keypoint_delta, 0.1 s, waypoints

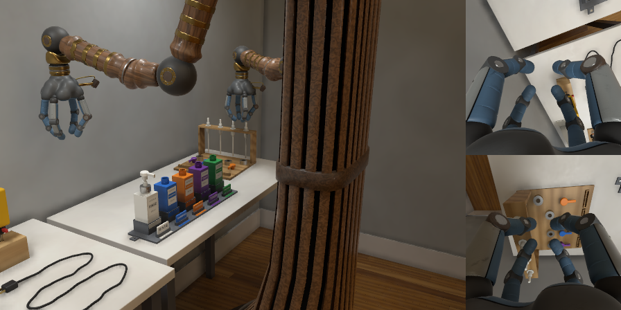R 40 454 2026, -1 100 -2, -97 -1 -24, 40, tips 0 -30 179, 30 0 178, 0 30 179, -30 0 179. L -527 357 1378, 0 100 0, 99 0 -10, 50, tips 0 35 178, 34 0 179, 0 -35 179, -35 0 179. Base. Camera 698, 0 30 95, 100 0 0

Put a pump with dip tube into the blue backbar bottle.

R517506540497499506507501503t500500500i500500500m500500500r500500500 L499500501506500499497501499i500500500m500500500r500500500 B500500500
